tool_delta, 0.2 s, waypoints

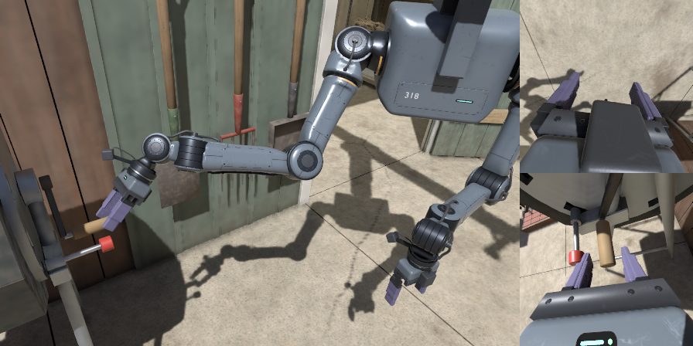R -340 604 674, -55 66 -51, -54 18 82, 53. L 422 805 643, -2 100 1, -91 -1 -40, 94. Base. Camera 1389, 2 56 83, 100 -4 0

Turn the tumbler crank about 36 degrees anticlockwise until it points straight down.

R499501522500500500500 L500499500500500500500 B500500500
